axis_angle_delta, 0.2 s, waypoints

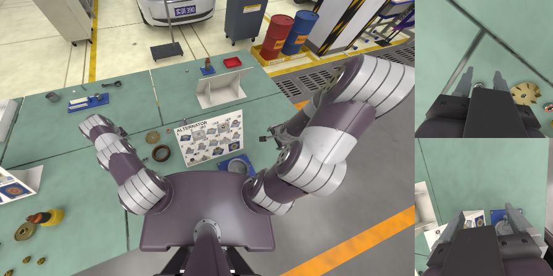R 342 -350 280, 33 -19 -92, -90 -37 -24, 94. L 442 577 58, 8 7 -99, 71 -71 0, 48. Base. Head 0 62. Camera 7 2 918, 47 0 -88, 0 -100 0

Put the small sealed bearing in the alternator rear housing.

right position: 0.0 0.0 0.0; rotation: 0.26 -0.96 -0.06 0.1
left position: -1.4 -1.7 0.7; rotation: 1.00 0.06 0.00 0.5
base: 0.0 0.0 0.0
head: -0.1 0.0
